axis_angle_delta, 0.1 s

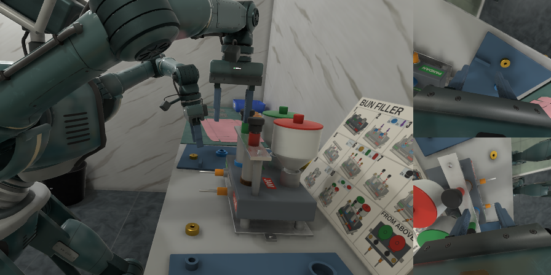R 462 -26 220, -1 -1 -100, -100 -1 1, 56. L 385 212 91, 20 1 -98, -21 98 -3, 59. Base. Camera 394 -633 330, 2 97 -26, 100 -1 5

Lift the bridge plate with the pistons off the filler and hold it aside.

right position: 3.6 1.0 -1.2; rotation: -0.43 -0.81 -0.40 0.6
left position: 0.5 -2.6 0.6; rotation: 0.25 -0.16 -0.95 27.2
